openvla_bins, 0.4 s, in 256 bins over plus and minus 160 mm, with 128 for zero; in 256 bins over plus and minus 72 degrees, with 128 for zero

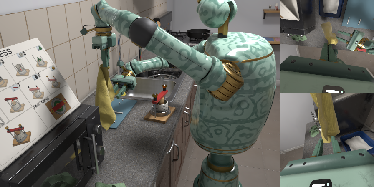R -117 9 1261, -40 67 -62, -90 -14 42, 27. L -143 -124 1132, 2 92 38, 42 -36 84, 2. Base. Camera 726, -4 -92 -39

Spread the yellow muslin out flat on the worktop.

122 139 118 127 128 128 63 128 128 128 128 128 128 0 128 128 128
